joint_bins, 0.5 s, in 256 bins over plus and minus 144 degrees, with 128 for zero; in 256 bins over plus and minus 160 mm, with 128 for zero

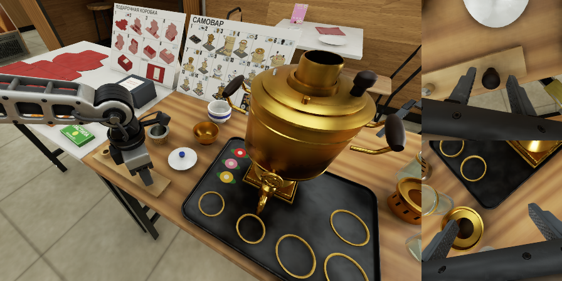R joints 74 75 -69 76 -68 108 -114, 379 -433 142, -24 44 -87, 87 49 1, 110. L joints 98 44 -114 115 -92 71 9, 390 169 41, 0 0 -100, -87 -49 0, 48. Torso joints 346. Base. Head 0 46. Camera 120 0 440, 69 0 -72, 0 -100 0

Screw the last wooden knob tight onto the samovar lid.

128 128 128 128 128 128 128 255 116 130 142 128 123 137 127 33 129 128 128 128 128 128
